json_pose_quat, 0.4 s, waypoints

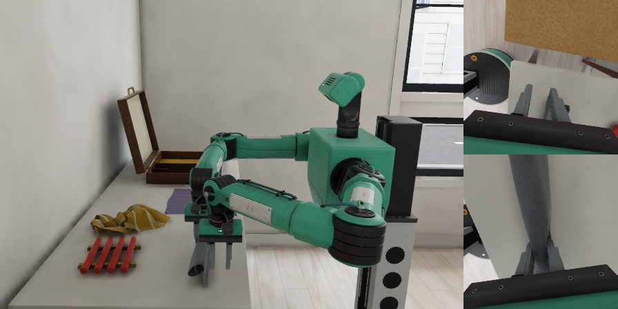R 535 139 76, 0 1 -100, 100 1 0, 21. L 474 372 124, 0 0 -100, 100 0 0, 30. Base. Camera 465 1367 686, -2 -97 -25, -100 1 2
{"right": {"position": [0.535, 0.139, 0.076], "rotation": [0.002, -0.705, -0.710, -0.005], "gripper": 0.021}, "left": {"position": [0.474, 0.372, 0.124], "rotation": [0.002, 0.706, 0.708, 0.000], "gripper": 0.030}, "base": [0.000, 0.000, 0.000]}

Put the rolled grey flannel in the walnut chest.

{"right": {"position": [0.542, 0.068, 0.129], "rotation": [0.004, -0.648, -0.761, -0.004], "gripper": 0.019}, "left": {"position": [0.474, 0.371, 0.124]}}
